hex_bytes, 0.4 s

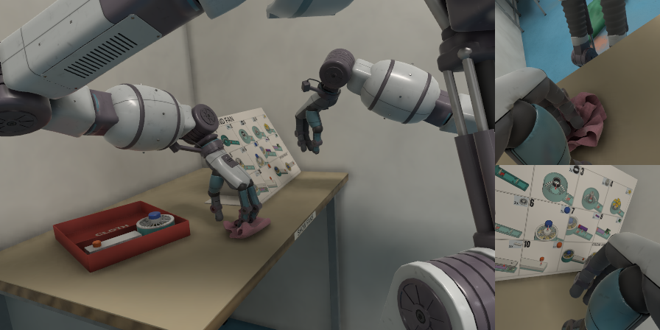R 176 198 1111, 0 100 1, -38 -1 92, 32, tips 22 32 153, 30 84 155, 6 84 154. L -70 324 887, -12 99 7, -88 -14 46, 47, tips 21 -24 153, 30 -92 155, 6 -92 154. Base. Camera 358, -2 21 98, 100 8 0

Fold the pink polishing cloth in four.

800800800800800800BB48008008008008008008008008007ED79969C8B87E77FEB308067B27FD7FF85C7FC8008597FC800800800
